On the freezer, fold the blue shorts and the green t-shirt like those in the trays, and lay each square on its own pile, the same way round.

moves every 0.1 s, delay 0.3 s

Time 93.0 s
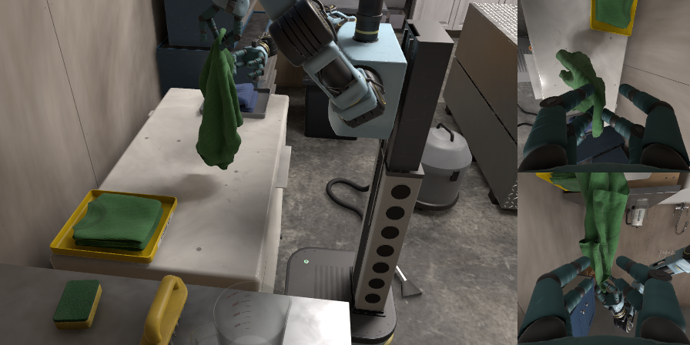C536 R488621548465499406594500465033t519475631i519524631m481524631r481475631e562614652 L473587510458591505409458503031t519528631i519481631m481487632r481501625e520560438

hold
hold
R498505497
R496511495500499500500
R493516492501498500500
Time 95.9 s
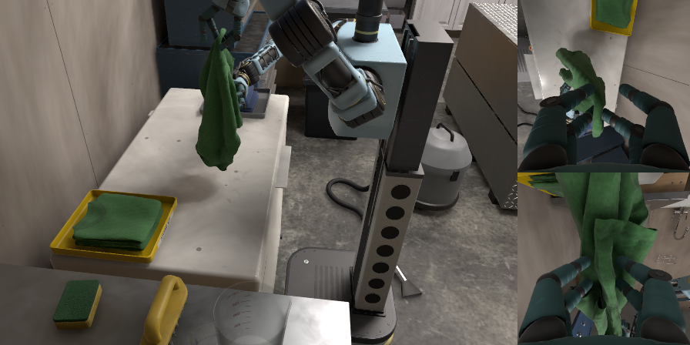C536 R474636520472500404596500472033t519475631i519524631m481524631r481475631e532627637 L473587509458591505409458503031t519528631i519481631m481487632r481501625e520560438

Rt500505500i500495500m500495500r500506500
hold
Rt500505500i500495500m500495500
Rt500505500i500495500m500495500r500506500
Rt500505500i500495500m500495500r500506500
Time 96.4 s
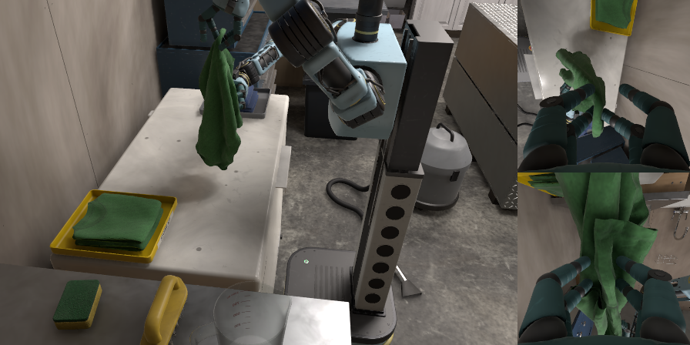C536 R474636520472500404596500472032t519475631i519524631m481524631r481476631e532627637 L473587509458591505409458503031t519528631i519481631m481487632r481501625e520560438

Rt500505500i500495500m500495500r500506500
Rt500505500i500495500m500495500r500506500
Rt500505500i500495500m500495500r500506500
Rt500505500i500495500m500495500r500506500
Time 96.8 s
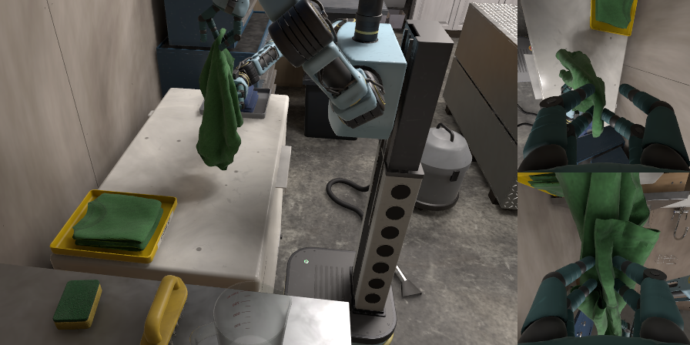C536 R474636520472500404596500472018t519483631i519517631m481517631r481484631e532627637 L473587509458591505409458503031t519528631i519481631m481487632r481501625e520560438

Rt500505500i500495500m500495500r500506500
Rt500505500i500495500m500495500r500506500
Rt500505500i500495500m500495500r500506500
Rt500505500i500495500m500494500r500506500
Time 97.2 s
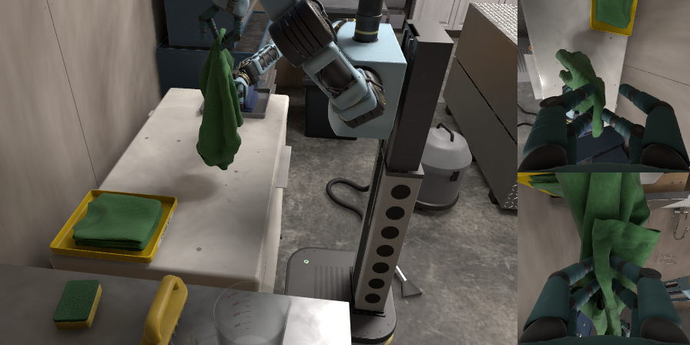C536 R474636520472500404596500472008t519488631i519512631m481512631r481490631e532627637 L473587509458591505409458503031t519528631i519481631m481487632r481501625e520560438

Rt500506500i500494500m500493499r500507499
Rt500507499i500493499m500492498
Rt500504498i500494498m500493497r500507497
Rt500516491i500476487m500475487r500525486
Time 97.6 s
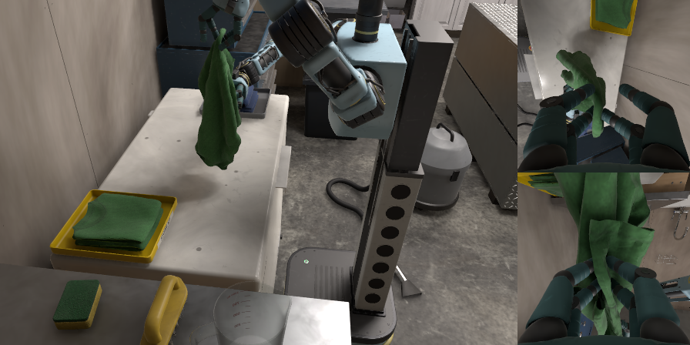C536 R474636520472500404596500472000t519492632i519509632m481510633r481493633e532627637 L473587509458591505409458503031t519528631i519481631m481487632r481501625e520560438

Rt500526484i500463474m500462474r500538473
Rt500532478i500457464m500455463r500545462
Ri500457465m500455464
hold
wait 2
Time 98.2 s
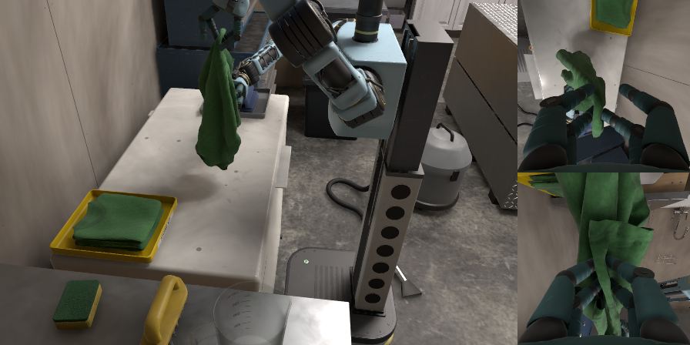C536 R474636520472500404596500472000t519493632i519508632m481509633r481494633e532627637 L473587509458591505409458503031t519528631i519481631m481487632r481501625e520560438

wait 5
R502499504503499500500
R503498509505499500500
R503496514508498499500
R503496517509498499500
R503494519511497498500
R504494520511497498500
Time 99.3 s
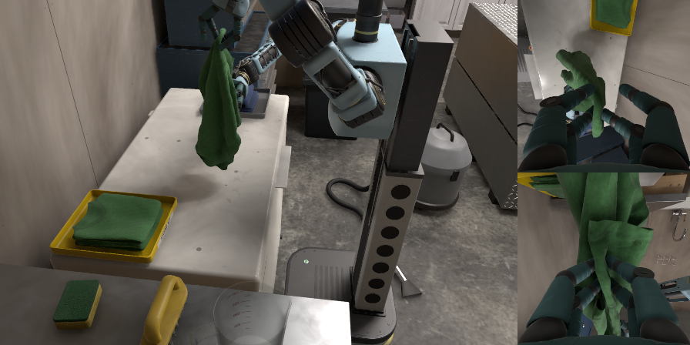C536 R475636522472503404596501472000t519493632i519508632m481509633r481494633e532622638 L473587509458591505409458503031t519528631i519481631m481487632r481501625e520560438

R504492521513496498500
R504492522513496498500
R504491523514496498500
R504490523515496498500
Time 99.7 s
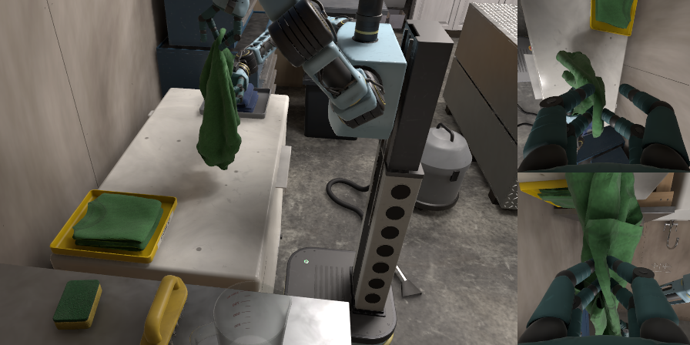C536 R475635527475513404597502475000t519493632i519508632m481509633r481494633e534612641 L473587509458591505409458503031t519528631i519481631m481487632r481501625e520560438

R504489523516497498500e512454497
R504488523516498499500
R504487523517500501500
R504485522517502502500
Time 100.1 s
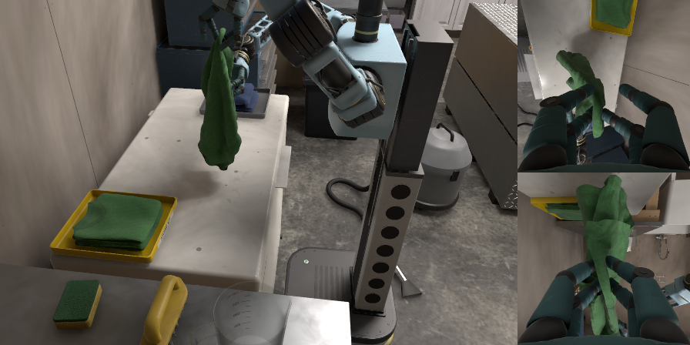C536 R477632536480530407598504480000t519493632i519508632m481509633r481494633e538595642 L473587510458591505409458503031t519528631i519481631m481487632r481501625e520560438

R504484522517503503500e521470498
R505482521517504504500e521476498
R505481521517503504500m500456464e521480499
R504480520517503504500e519481498
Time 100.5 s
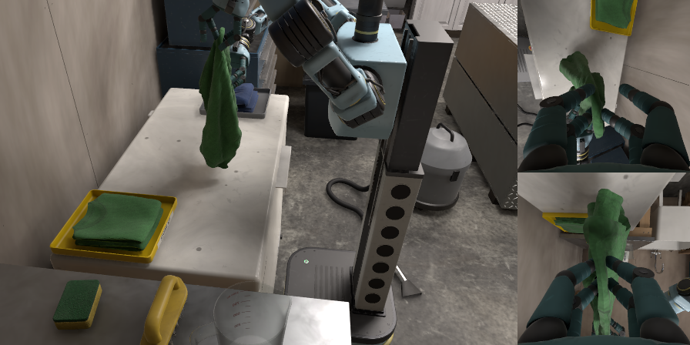C536 R477628544479546414598508481000t519493632i519508632m481509633r481494633e545582641 L473587510458591505409458503031t519528631i519481631m481487632r481501625e520560438

R504479519517504504500e517482496
R504479518517504504500e515484496
R504478516517504504500e513487496
R504477516517503503500e509489496
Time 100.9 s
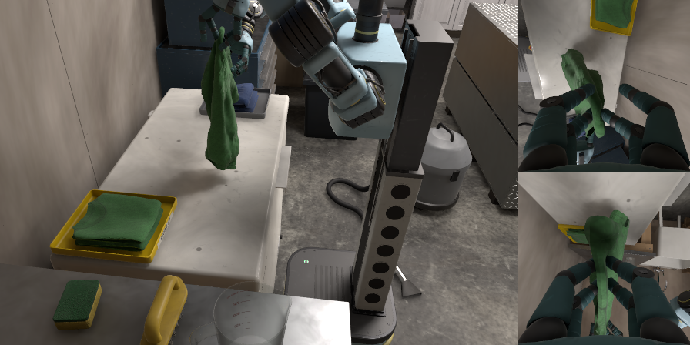C536 R478623551474558423597516480000t519493632i519508632m481509633r481494633e550577641 L473587510458591505409458503031t519528631i519481631m481487632r481501625e520560438

R503476514516503502500e507490496
R503476514516504502500e504490495
R503476512515504502500e502491494
R503475511515504502500e500492494
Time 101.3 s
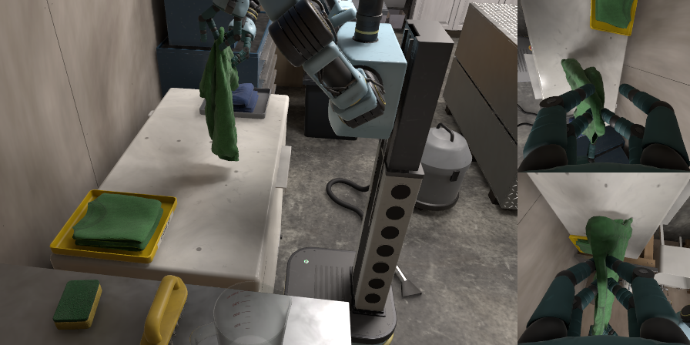C536 R479617557468570436595524479000t519493632i519508632m481509633r481494633e555573640 L473587510458591505409458503031t519528631i519481631m481487632r481501625e520560438

R503475510514503502500e498493494
R503476509513503502500e496493494
R503477509512503502500e495494494
R502478508511503501500e494495494
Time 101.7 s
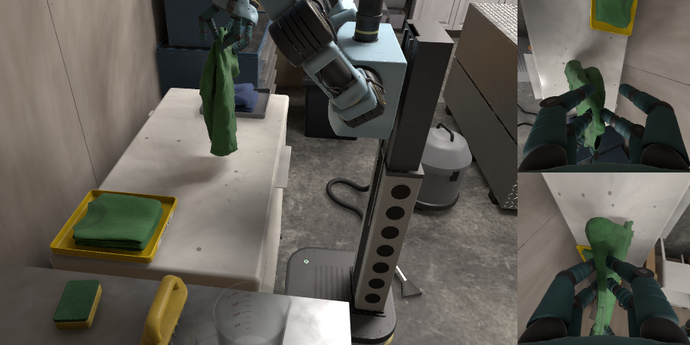C536 R480609561464579451593530480000t518493632i519508632m481509633r481494633e557570639 L473587510458591505409458503031t519528631i519481631m481487632r481501625e520560438

R502480507510502501500e494495494
R502482505509502501500e494495494
R502488503
hold
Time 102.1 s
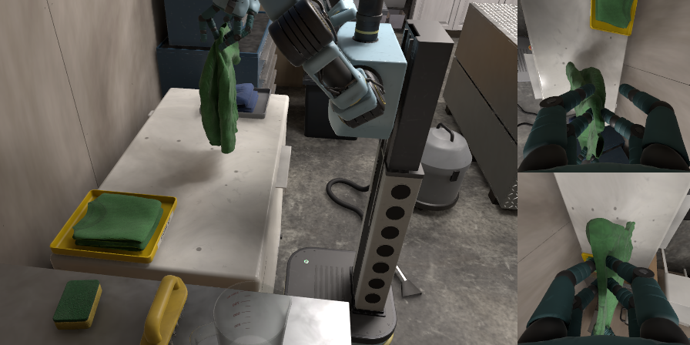C536 R480602565461585464592535481000t518493632i519508632m481509633r481494633e556568637 L473587510458591505409458503031t519528631i519481631m481487632r481501625e520560438

hold
R501499500
hold
hold
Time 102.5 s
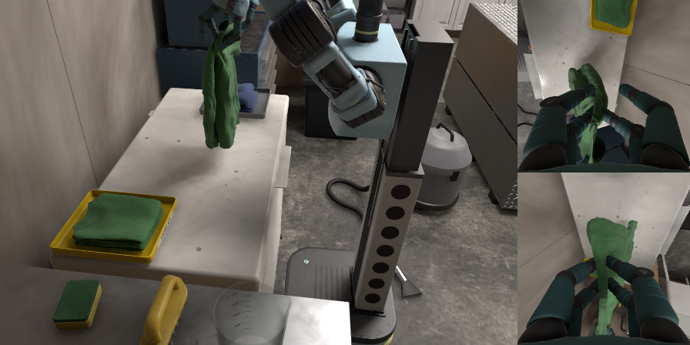C536 R480597566460587471591537483000t518493632i519508632m481509633r481494633e554567636 L473587510458591505409458503031t519528631i519481631m481487632r481501625e520560438

hold
hold
hold
hold
